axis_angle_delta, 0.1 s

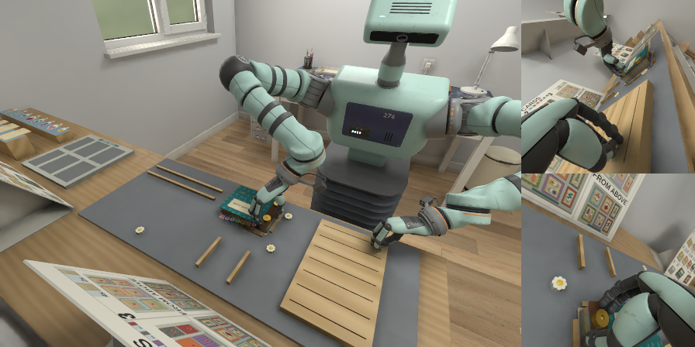R 539 -165 873, 1 0 -100, 74 -68 0, 32, tips 14 14 105, 20 59 105, 5 60 105. L 480 98 859, 24 -34 -91, -51 76 -41, 0, tips 12 -38 99, 21 -40 103, 3 -36 104. Base. Camera 958 35 1345, -72 -38 -58, -48 88 2

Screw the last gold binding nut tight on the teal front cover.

right position: 0.0 -0.1 -0.2; rotation: -0.03 0.85 -0.52 0.4; gripper: 3.1; thumb: -0.2 0.3 0.0; index: 0.0 0.0 0.0; middle: 0.0 0.0 0.0
left position: 0.1 -0.1 -0.5; rotation: 0.26 0.87 -0.42 0.4; thumb: -0.4 0.4 0.1; index: -0.1 0.2 -0.1; middle: -0.4 -0.6 0.4
base: 0.0 0.0 0.0
